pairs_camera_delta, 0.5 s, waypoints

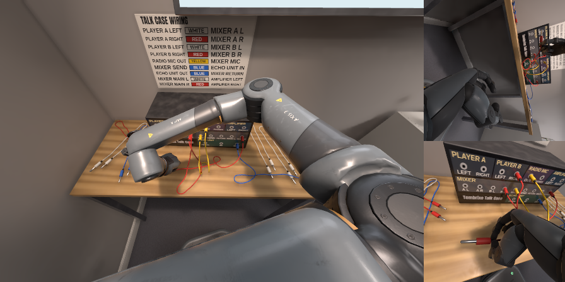R -198 120 582, -37 59 71, 55 -48 68, 0, tips 17 35 108, 24 51 109, 6 44 67, -13 41 59. L -150 497 504, 86 -49 14, 33 34 -88, 12, tips 17 -26 108, 26 -66 109, 6 -44 75, -13 -40 66. Base. Head -16 52. Camera 1439, 0 -61 -79

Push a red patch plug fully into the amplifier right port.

R: position x=+70 y=+38 z=-17 rotation rx=-32.0 ry=+6.4 rz=+15.6 thumb thumb_x=+1 thumb_y=+5 thumb_z=-2 index index_x=+0 index_y=-4 index_z=-2 middle middle_x=+0 middle_y=+0 middle_z=+3 ring ring_x=+0 ring_y=+0 ring_z=+1 | L: position x=+1 y=+1 z=+0 rotation rx=+0.0 ry=+0.1 rz=+0.1 grip=+1 thumb thumb_x=+0 thumb_y=+0 thumb_z=+0 index index_x=+0 index_y=+0 index_z=+0 middle middle_x=+0 middle_y=+0 middle_z=+0 ring ring_x=+0 ring_y=+0 ring_z=+0 | base forward=+0 left=+0 turn_left=+0.0
